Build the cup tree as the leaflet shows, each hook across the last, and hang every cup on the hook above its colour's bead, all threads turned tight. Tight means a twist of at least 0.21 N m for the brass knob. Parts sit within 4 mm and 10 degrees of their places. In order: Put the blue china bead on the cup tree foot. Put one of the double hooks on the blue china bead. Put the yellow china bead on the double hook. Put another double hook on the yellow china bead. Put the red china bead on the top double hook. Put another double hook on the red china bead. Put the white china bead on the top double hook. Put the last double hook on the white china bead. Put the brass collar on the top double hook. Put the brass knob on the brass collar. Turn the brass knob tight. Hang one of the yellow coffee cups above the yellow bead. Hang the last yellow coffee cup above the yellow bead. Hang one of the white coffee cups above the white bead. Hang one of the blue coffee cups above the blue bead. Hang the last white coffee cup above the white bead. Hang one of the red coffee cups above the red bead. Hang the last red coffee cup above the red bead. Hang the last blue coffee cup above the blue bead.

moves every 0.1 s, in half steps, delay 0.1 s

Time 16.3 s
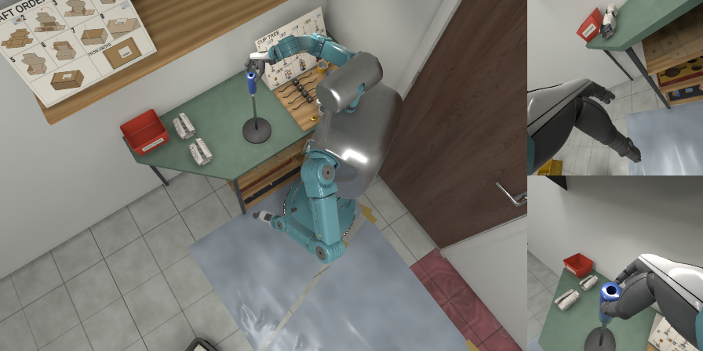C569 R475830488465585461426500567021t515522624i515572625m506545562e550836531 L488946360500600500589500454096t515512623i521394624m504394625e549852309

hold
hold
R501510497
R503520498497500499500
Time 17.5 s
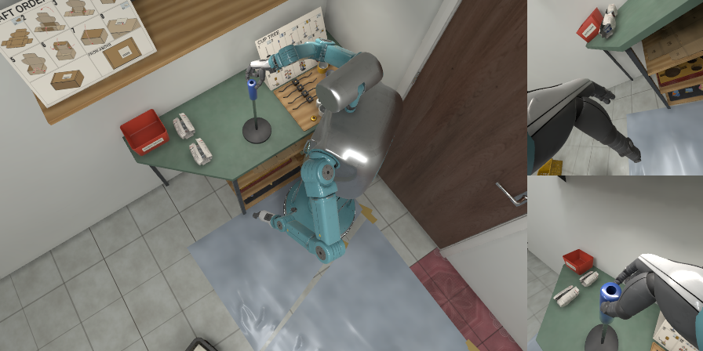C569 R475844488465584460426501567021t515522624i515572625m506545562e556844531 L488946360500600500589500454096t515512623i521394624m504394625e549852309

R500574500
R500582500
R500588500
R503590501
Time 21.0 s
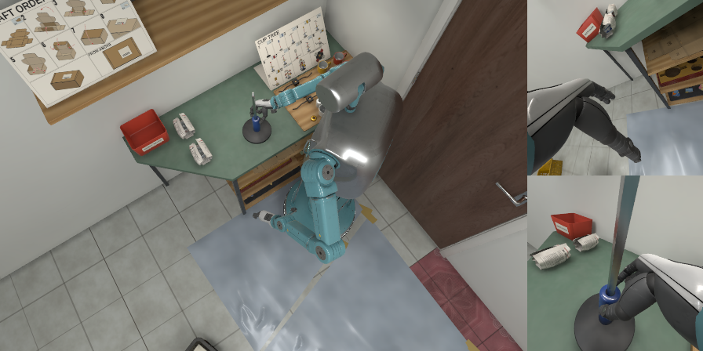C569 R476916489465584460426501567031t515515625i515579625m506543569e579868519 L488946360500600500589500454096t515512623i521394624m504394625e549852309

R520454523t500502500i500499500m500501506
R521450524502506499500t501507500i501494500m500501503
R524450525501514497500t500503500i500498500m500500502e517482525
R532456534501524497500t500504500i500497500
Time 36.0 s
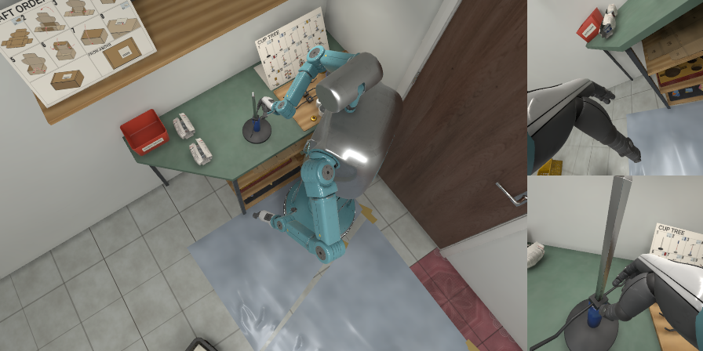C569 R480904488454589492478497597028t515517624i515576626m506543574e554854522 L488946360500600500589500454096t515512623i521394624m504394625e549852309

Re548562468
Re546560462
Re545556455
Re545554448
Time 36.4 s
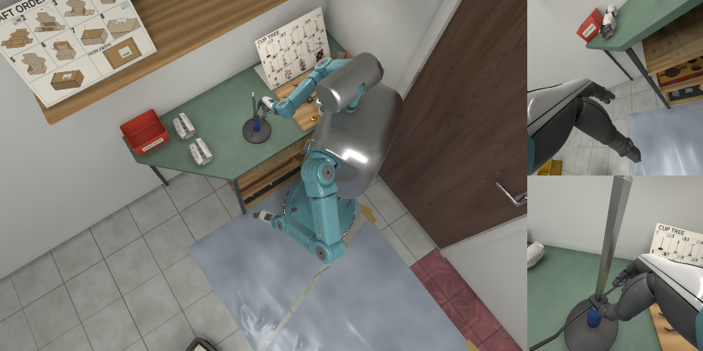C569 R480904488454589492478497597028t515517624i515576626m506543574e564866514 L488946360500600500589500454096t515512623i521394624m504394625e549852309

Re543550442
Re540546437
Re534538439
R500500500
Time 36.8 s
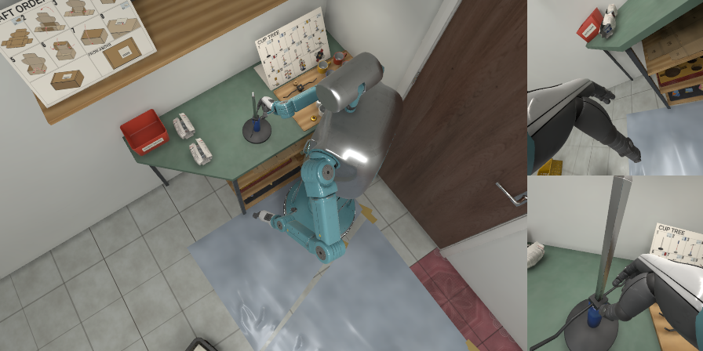C569 R480904488454589492477497597028t515517624i515576626m506543574e572875502 L488946360500600500589500454096t515512623i521394624m504394625e549852309

R500500500
Re504502495
hold
hold
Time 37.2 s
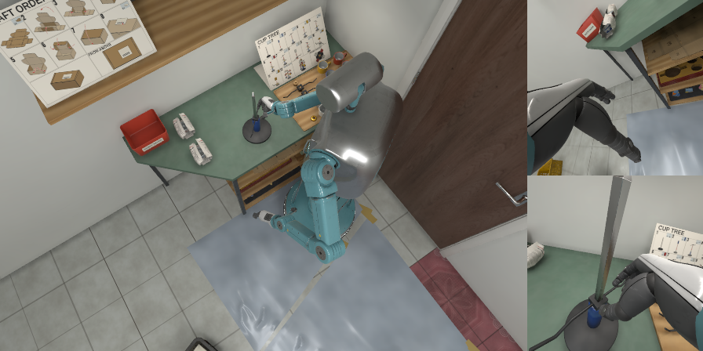C569 R481904488454589492478497597028t515517624i515576626m506543574e573876500 L488946360500600500589500454096t515512623i521394624m504394625e549852309

R502486503498496497500t500498500i500502500
R506472508496490491500t500497500i500503500
R518458519493484486500
R536452531490480482500
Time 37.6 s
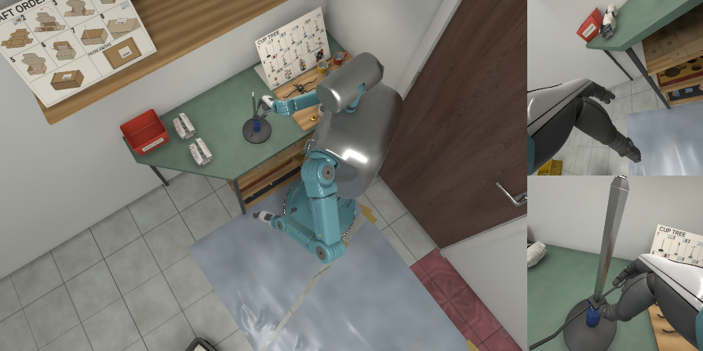C569 R482901489458590488473500596031t515515624i515578626m506543574e573875503 L488946360500600500589500454096t515512623i521394624m504394625e549852309

R553454544487476480500
R566460555484472477500e543470575
R576470562483470478500e558464579
R581478563481472479500e572458575
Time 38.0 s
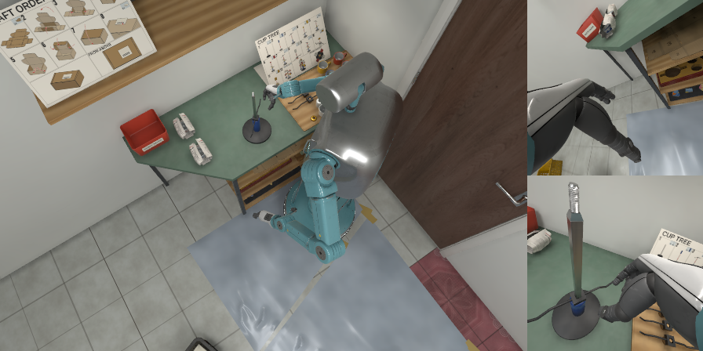C569 R494892498475593474457514589032t515514624i515579626m506543574e582869518 L488946360500600500589500454096t515512623i521394624m504394625e549852309

R585492561479472480500
R585502561479470483500
R587516557478470488500
R587526555476470492500
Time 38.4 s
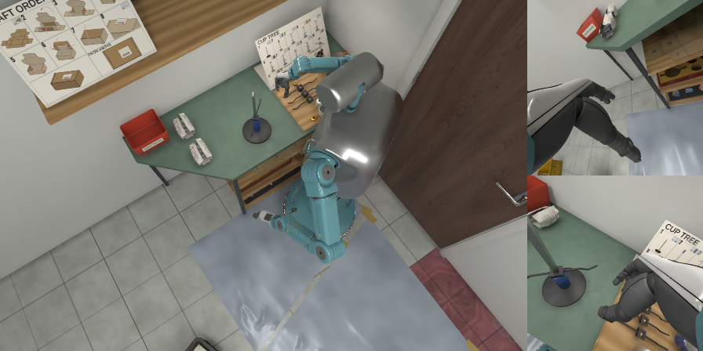C569 R512890511494590457442532575032t515514624i515579626m506543574e601859530 L488946360500600500589500454096t515512623i521394624m504394625e549852309

R588540549476472500500
R588548545476472507500
R592556540478474515500e599444493
R592558537483476521500e589458479
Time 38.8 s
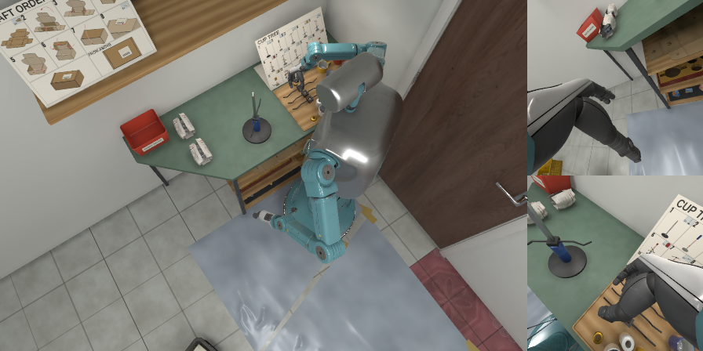C569 R531898521504582442428542555032t515514624i515579626m506543574e623846532 L488946360500600500589500454096t515512623i521394624m504394625e549852309

R593558531485478524500e578478465
R595556530489480527500
R598556528493482529500
R598556528494482531500
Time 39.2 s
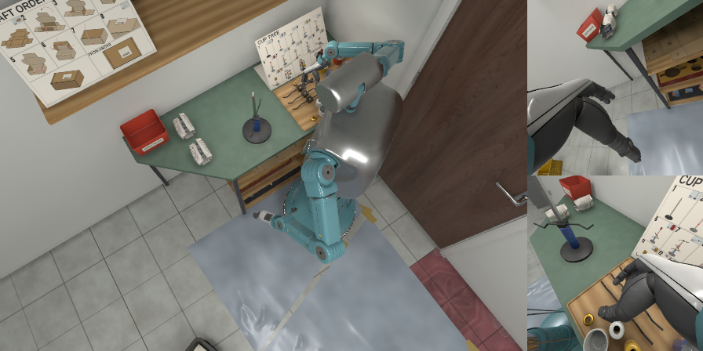C569 R550910527498576435414532540032t515514624i515579626m506543574e637844523 L488946360500600500589500454096t515512623i521394624m504394625e549852309

R596560525495480532500
R588560523498480533500
R569556516498482530500
R548550511500486524500
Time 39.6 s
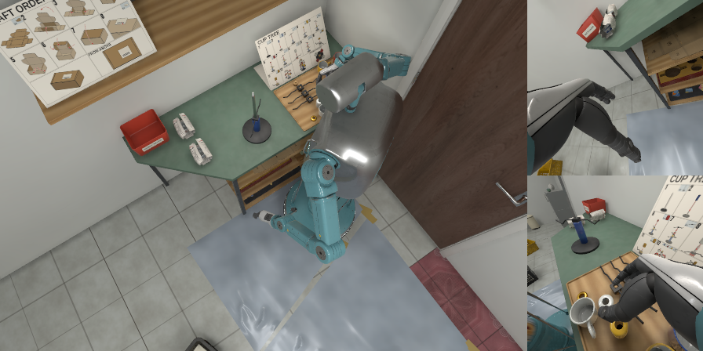C569 R569922533489572432405512528032t515514624i515579626m506543574e638854513 L488946360500600500589500454096t515512623i521394624m504394625e549852309

R528540505502488518500
R514528503502492511500
R503514501501496504500
hold
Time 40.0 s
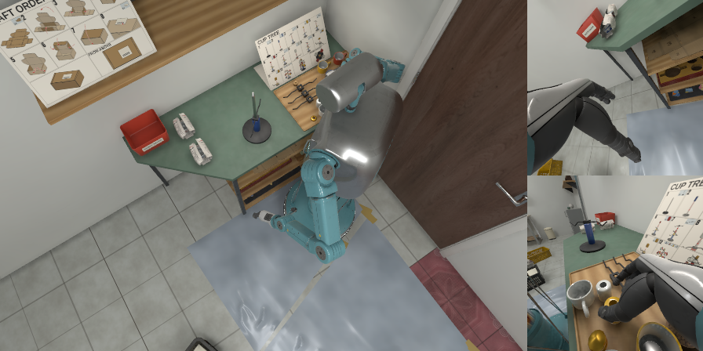C569 R574929534485571431402500521032t515514624i515579626m506543574e633859512 L488946360500600500589500454096t515512623i521394624m504394625e549852309

R500500500
hold
hold
R499512503
R499526506501500502500
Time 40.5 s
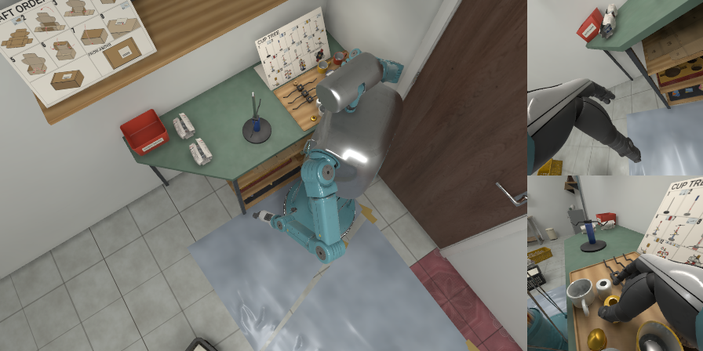C569 R574930534486571431402500521032t515514624i515579626m506543574e632859513 L488946360500600500589500454096t515512623i521394624m504394625e549852309

R499536506
R499540503
R500538500
R500528500
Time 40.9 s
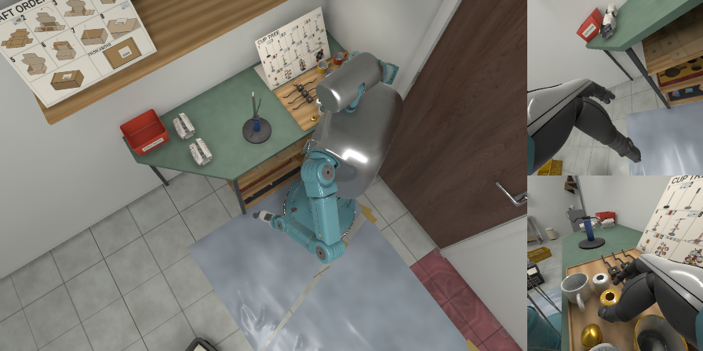C569 R574937535485571431402499521032t515514624i515579626m506543574e626863514 L488946360500600500589500454096t515512623i521394624m504394625e549852309

R500514500
R500506500
hold
Rt500504500i500497500
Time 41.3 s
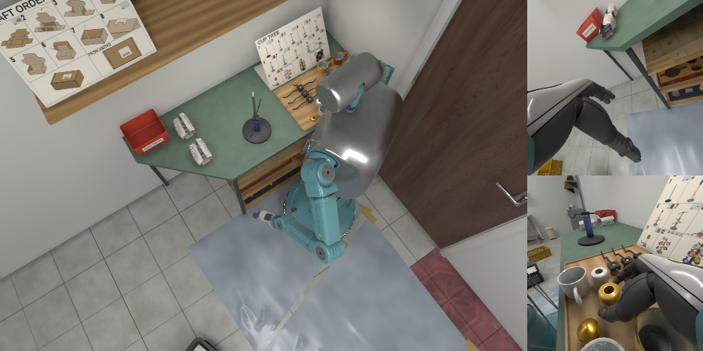C569 R574940535485571431402500521032t515514624i515579626m506543574e624864514 L488946360500600500589500454096t515512623i521394624m504394625e549852309

Rt500506500i500495500
Ri500494500
Rt500504500i500494500
Rt500504500i500494500
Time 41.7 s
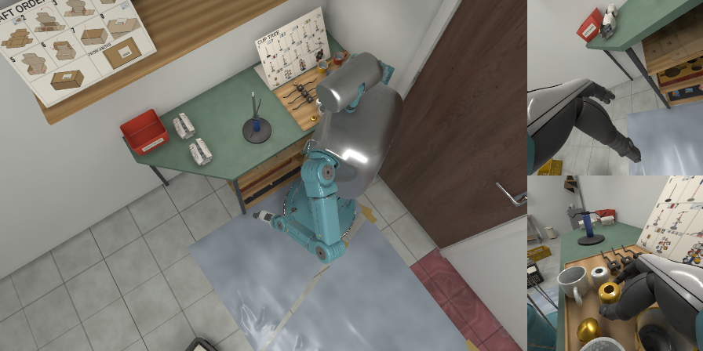C569 R574940535485571431402500521025t515519624i515574626m506543574e624864514 L488946360500600500589500454096t515512623i521394624m504394625e549852309

Rt500504500i500499500
Rt500501500i500496499
Rt500506499i501491498m500500499
Rt501510498i502486497m500500497
Rt501513497i502486497
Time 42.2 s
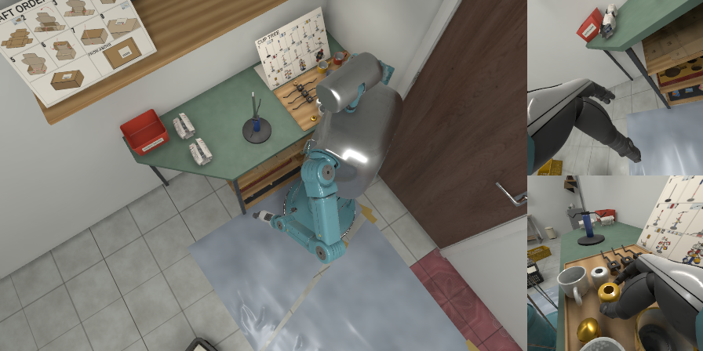C569 R574940535485571431402500521022t515521624i515571625m506543573e624864514 L488946360500600500589500454096t515512623i521394624m504394625e549852309

Rt501514497i502486497m500500497
Rt501512498i501489498m500500497
Rt501507499i501493499m500500497
Rt501506499i501494499m500500497
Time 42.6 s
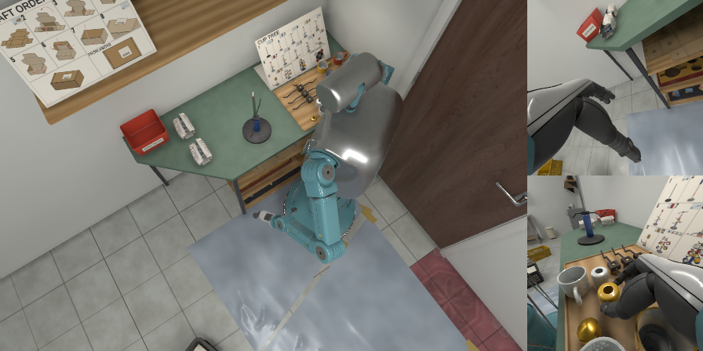C569 R574940535485571431402500521021t515521624i515571626m507544568e624864514 L488946360500600500589500454096t515512623i521394624m504394625e549852309

Rm500500497
Rt500506499
R500490500m500501498
R500474500
R500454500500498500500
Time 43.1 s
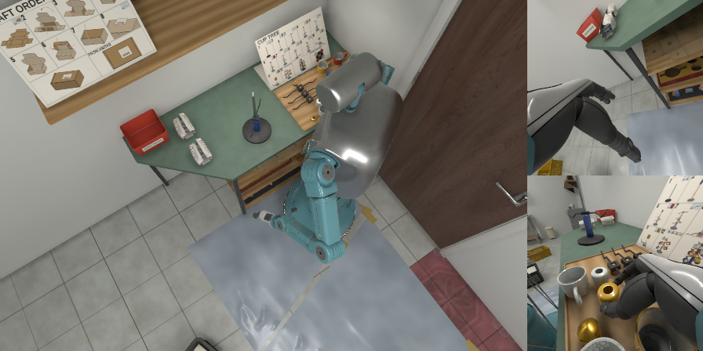C569 R574939535485571431402500521021t515521624i515571626m507544565e626863513 L488946360500600500589500454096t515512623i521394624m504394625e549852309

R500438500
R492422498498496501500t501507499i500492499
R480408492497496502500t502509498i501491498m500500499
R464402486497494502500t501510498i501489498m500500498e537458511
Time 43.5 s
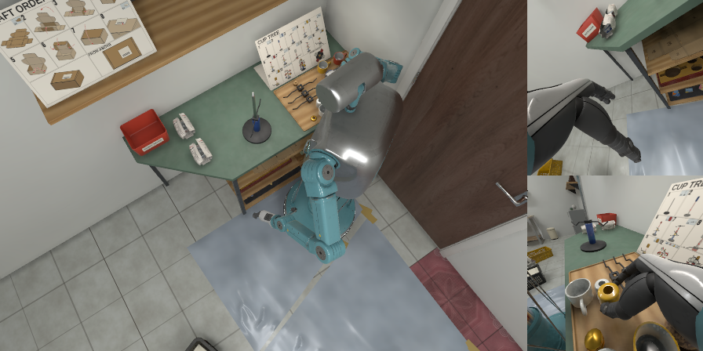C569 R573925534486571431402500519022t515521624i515571626m507545565e636856513 L488946360500600500589500454096t515512623i521394624m504394625e549852309

R451404477495492503500t502512498i502488497e524462518
R439410474495490503500t501513498i502487497
R429418470495490503500
R421426469495490503500t501514497
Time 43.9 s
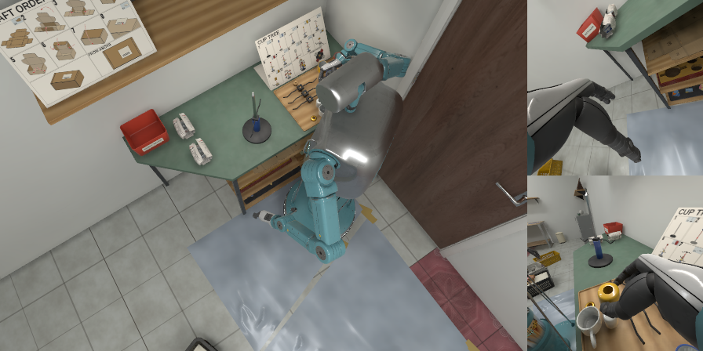C569 R562905529490569428401499513021t515521624i515570625m507545563e638850517 L488946360500600500589500454096t515512623i521394624m504394625e549852309

R416430465495490503500
R414434462495488503500
R412438463496488505500
R412438463496484505500
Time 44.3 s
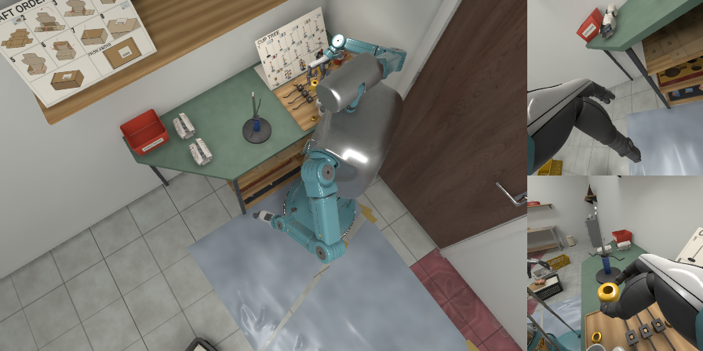C569 R545891522495566425400497504021t515522624i515570625m507545563e631849525 L488946360500600500589500454096t515512623i521394624m504394625e549852309

R411438464496480505500
R412436465498480504500
R412434463501480502500
R413434460503482501500
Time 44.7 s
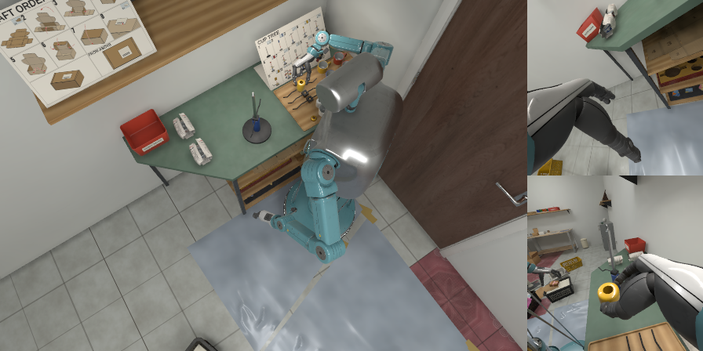C569 R527878514504565424401495491021t515522624i515570625m507545563e614850534 L488946360500600500589500454096t515512623i521394624m504394625e549852309

R413438460503486501500
R411438461503490501500
R410438459503492501500
R412440458504494499500
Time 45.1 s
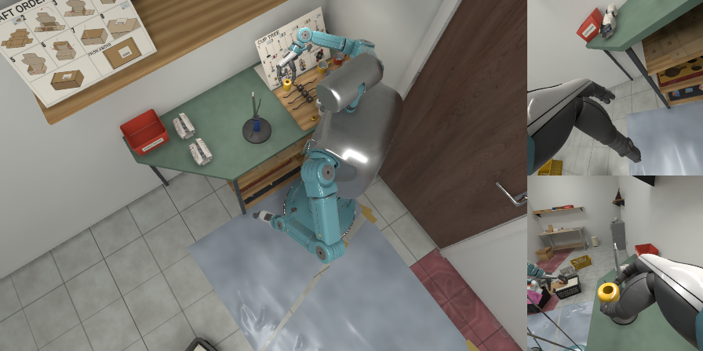C569 R509865505512567426402496480021t515522624i515570625m507545563e592852537 L488946360500600500589500454096t515512623i521394624m504394625e549852309

R411440457504494499500
R409442458504494499500
R409444458504494499500
R416450460504494499500
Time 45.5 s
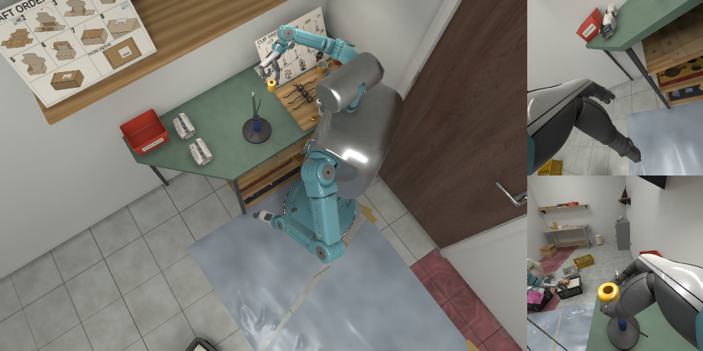C569 R490853496517569429403498475021t515522624i515570625m507545563e569848535 L488946360500600500589500454096t515512623i521394624m504394625e549852309

R427460463503494501500
R442474471503496501500
R458490480504496499500
R476498490
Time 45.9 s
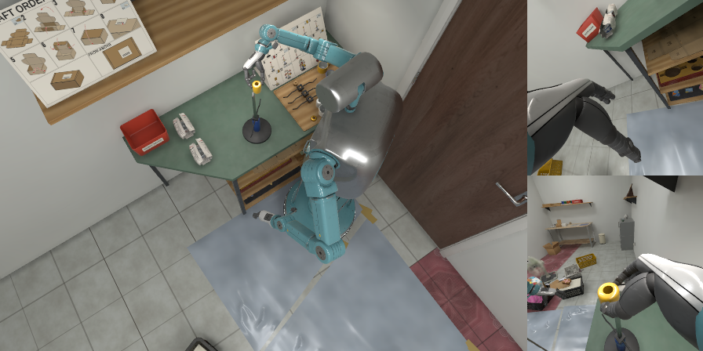C569 R476846489520570432404499471021t515522624i515570625m507545563e553843530 L488946360500600500589500454096t515512623i521394624m504394625e549852309

hold
R499500498
hold
hold
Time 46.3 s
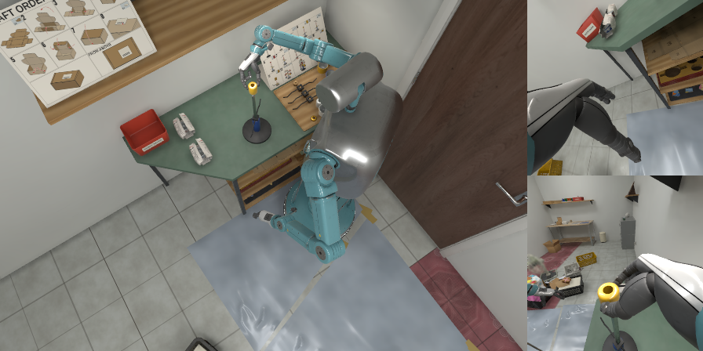C569 R474846488521571433405500470021t515522624i515570625m507545563e552842530 L488946360500600500589500454096t515512623i521394624m504394625e549852309

R497508502501500497500
R496518505
R498526504501500497500
R498528501
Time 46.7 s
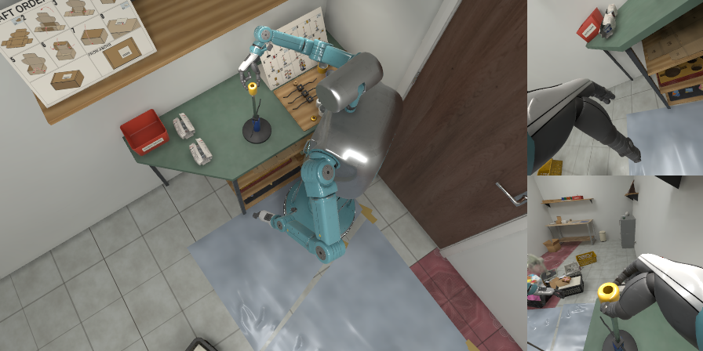C569 R474849489522571433405501470021t515522624i515570625m507545563e552843529 L488946360500600500589500454096t515512623i521394624m504394625e549852309

R500528500
R500528500
R500528500
R500528500
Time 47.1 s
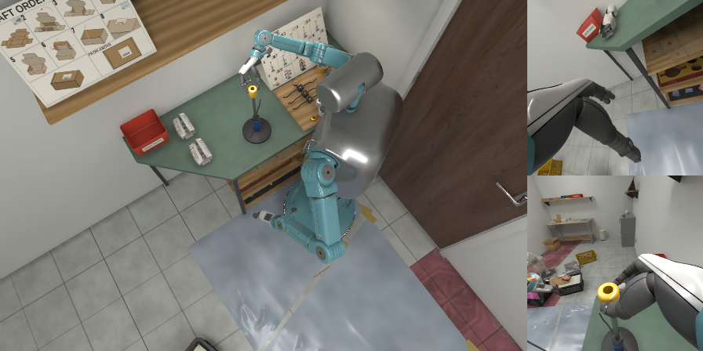C569 R474855489522571433405501470021t515522624i515570625m507545563e553845528 L488946360500600500589500454096t515512623i521394624m504394625e549852309

R500538500
R500548500
R500564500
R500578500
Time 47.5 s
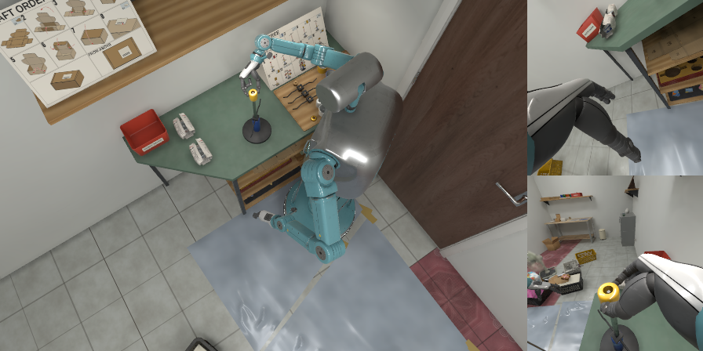C569 R474863489522571433405501470021t515522624i515570625m507545563e555849526 L488946360500600500589500454096t515512623i521394624m504394625e549852309

R500586500
R500586500t502513497
R500588500
R500586500
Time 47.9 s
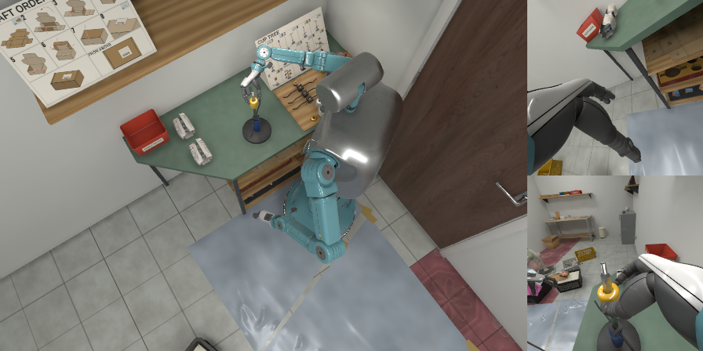C569 R474881489522571433405501470021t515522624i515570625m507545563e556855522 L488946360500600500589500454096t515512623i521394624m504394625e549852309

R500582500
R500574500
R500556500
R500540500
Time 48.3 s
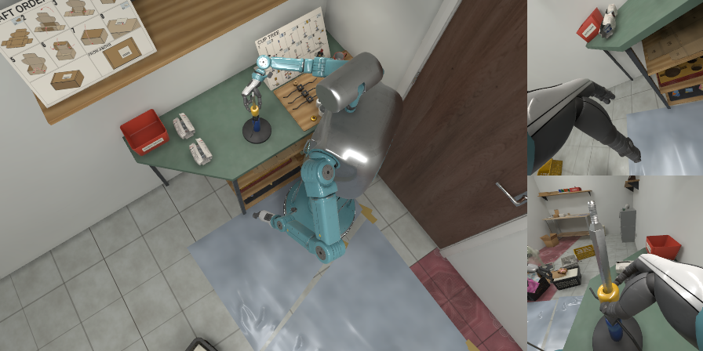C569 R474898489522571433405501470021t516522624i515570625m507545563e555858517 L488946360500600500589500454096t515512623i521394624m504394625e549852309

R500528500
R500520500
R500510500
R500504500
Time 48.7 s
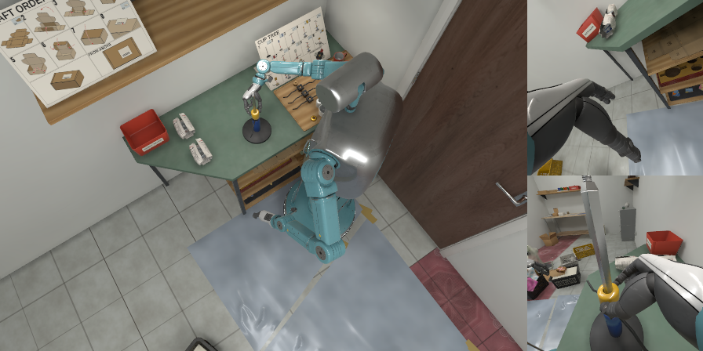C569 R474903489522571433405501470021t516522624i515570625m507545563e554859516 L488946360500600500589500454096t515512623i521394624m504394625e549852309

hold
hold
Rt501510498i501490498
Rt500503500i500497500
Rt500499500i500501500
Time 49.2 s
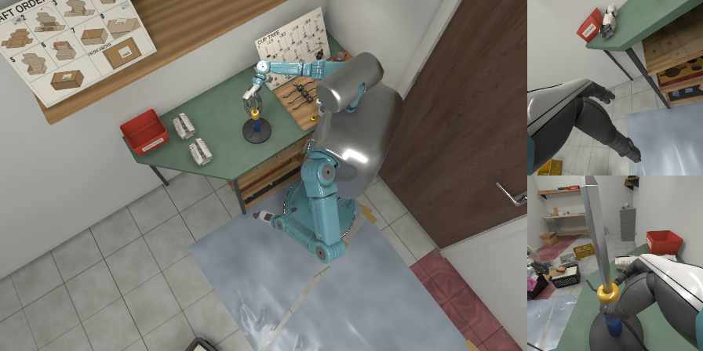C569 R474904489522571433405501470021t516521624i515570626m507545563e554859516 L488946360500600500589500454096t515512623i521394624m504394625e549852309

Rt500499500i500501500
Rt500499500i500502500
Rt500498500i500502500
Rt500497500i500503500
Ri500503500m500500501
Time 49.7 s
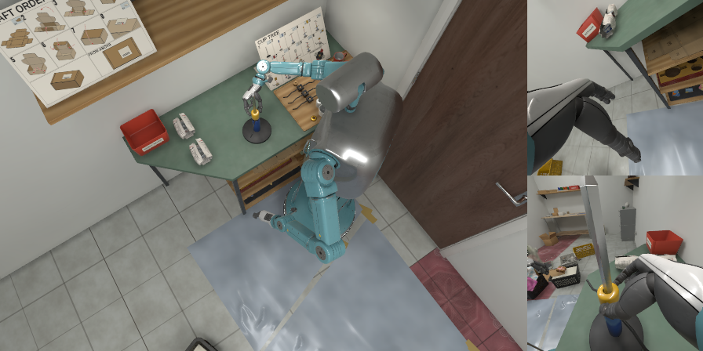C569 R474904489522571433405501470027t515518624i515574626m507545563e554859516 L488946360500600500589500454096t515512623i521394624m504394625e549852309

Rt500499500m500499505
Rt500501500m500498507
R499498503t500499500i500502500m500499507
R496488512t500496500i500505500m500500506
R492476524
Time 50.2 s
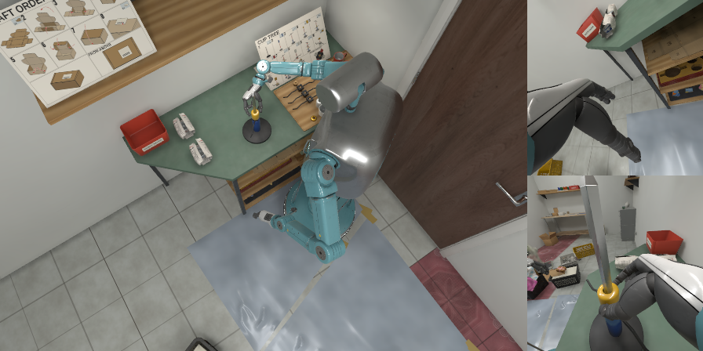C569 R474903489522571433405501470028t515517624i515576626m507543571e554858516 L488946360500600500589500454096t515512623i521394624m504394625e549852309

R489466534
R489460537t500502500i500499500m500500501
R496462537t500507499i500494499
R510470537503496501500t500503500i500497500
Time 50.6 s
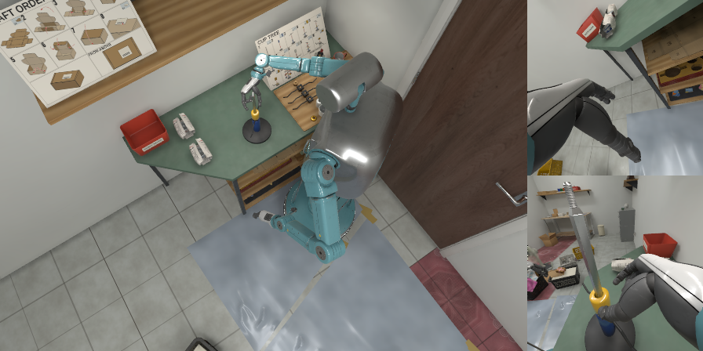C569 R471896496522571433405501470031t515515624i515579626m507543574e551854519 L488946360500600500589500454096t515512623i521394624m504394625e549852309

R537488538507492503500t500504500i501496500e528492531
R565508539509486503500t500499500i500501500e548504535
R584530540511484502500e563514532
R592538540511482502500
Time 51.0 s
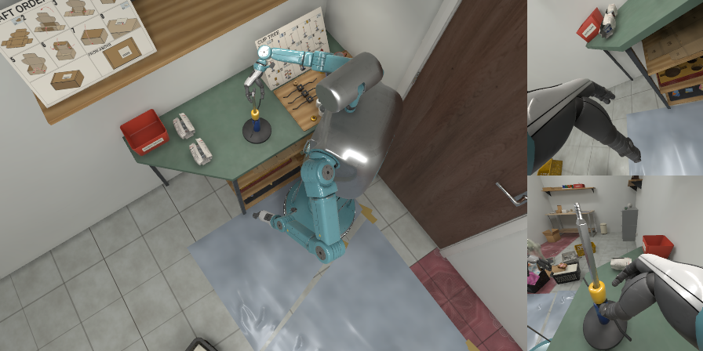C569 R481895504525575438407501464026t515518624i515576625m507543574e560854526 L488946360500600500589500454096t515512623i521394624m504394625e549852309

R596542539511482502500
R598544538511482502500
R598546538511480502500
R596544539509478503500
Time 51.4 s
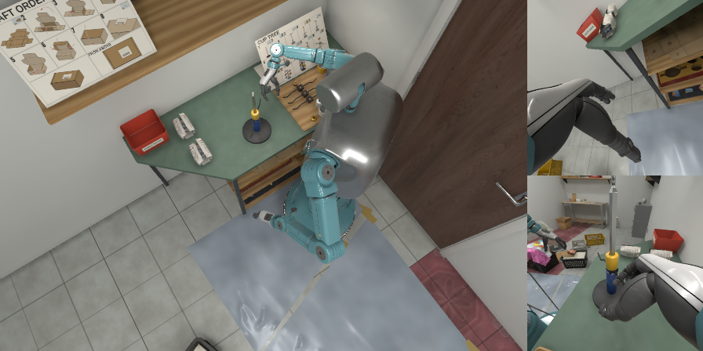C569 R501904513531580449412503452028t515517624i515577625m507543574e575856530 L488946360500600500589500454096t515512623i521394624m504394625e549852309

R594542540508476504500
R594544540508476504500
R596544539508474504500
R596546539506472506500
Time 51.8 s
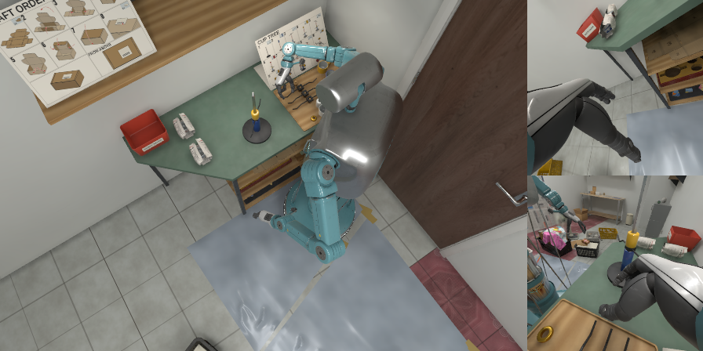C569 R521914522536584459421504438028t515517624i515577625m507543574e586856533 L488946360500600500589500454096t515512623i521394624m504394625e549852309

R595548537504470507500
R591550535502470506500
R577552528502472506500
R559554520502476506500
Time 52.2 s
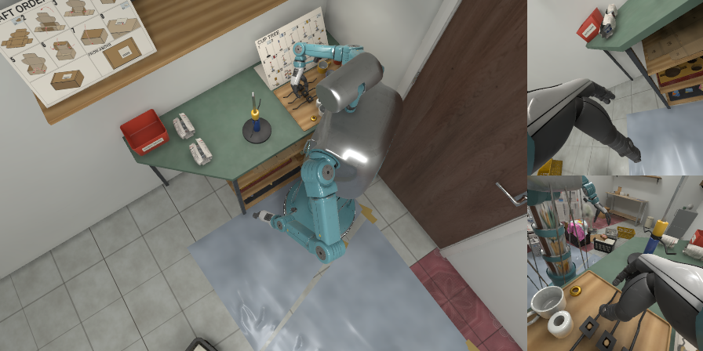C569 R541924530539587469436502423028t515517624i515577625m507543574e592856533 L488946360500600500589500454096t515512623i521394624m504394625e549852309

R537546511501482504500
R516534506499488503500
R503520501501494502500
hold
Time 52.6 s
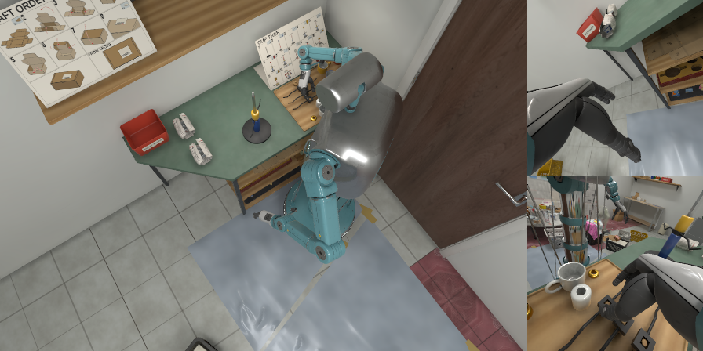C569 R548933532539588474445500417028t515517624i515577625m507543574e589858532 L488946360500600500589500454096t515512623i521394624m504394625e549852309

hold
hold
R498510501
R497520502500498500500
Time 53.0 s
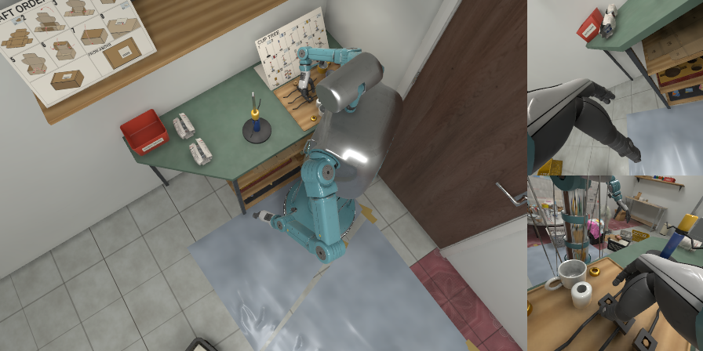C569 R548933532539588474445500416028t515517624i515577625m507543574e588858531 L488946360500600500589500454096t515512623i521394624m504394625e549852309

R496530501
R496534501
R497532499
R498524501
